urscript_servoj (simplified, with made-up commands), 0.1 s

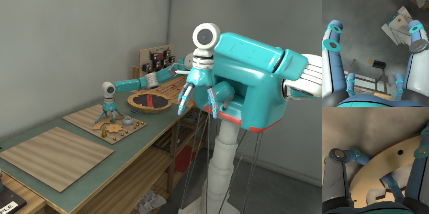R joints 18 55 -6 67 -125 88 79, 410 -601 858, 1 1 -100, -2 100 1, 37, tips 0 -23 111, 94 0 111, 0 27 111, -93 0 112. L joints 102 42 -68 79 -74 104 -28, 484 124 1242, 0 0 -100, 0 -100 0, 126, tips 0 73 123, 73 0 123, 0 -73 123, -73 0 123. Torso joints 540. Base. Camera 987 507 1504, -62 -68 -40, -76 65 7
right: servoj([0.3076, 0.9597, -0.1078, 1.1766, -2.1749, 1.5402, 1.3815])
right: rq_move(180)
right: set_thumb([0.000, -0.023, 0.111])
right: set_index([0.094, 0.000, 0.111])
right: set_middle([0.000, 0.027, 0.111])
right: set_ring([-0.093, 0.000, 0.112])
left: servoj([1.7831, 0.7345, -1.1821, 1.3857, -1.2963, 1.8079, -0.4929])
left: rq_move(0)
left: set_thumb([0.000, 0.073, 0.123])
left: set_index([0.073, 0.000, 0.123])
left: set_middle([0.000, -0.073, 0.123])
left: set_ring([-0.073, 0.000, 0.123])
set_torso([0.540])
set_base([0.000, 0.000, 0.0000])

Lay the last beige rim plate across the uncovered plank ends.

right: servoj([0.3073, 0.9591, -0.1075, 1.1758, -2.1744, 1.5386, 1.3811])
right: rq_move(214)
right: set_thumb([0.000, -0.016, 0.107])
right: set_index([0.089, 0.000, 0.115])
right: set_middle([0.000, 0.014, 0.104])
right: set_ring([-0.089, 0.000, 0.115])
